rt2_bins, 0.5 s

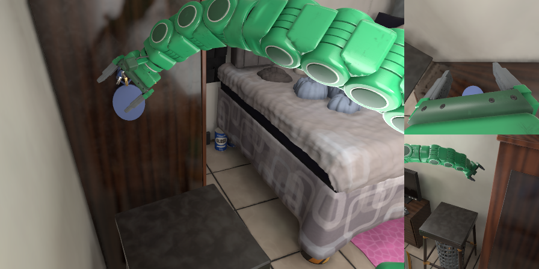R 883 -77 1185, 71 25 -66, 67 6 74, 94. Camera 361 502 1509, 36 -77 -52, -91 -41 -1

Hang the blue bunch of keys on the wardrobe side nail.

1 128 128 128 128 128 128 0
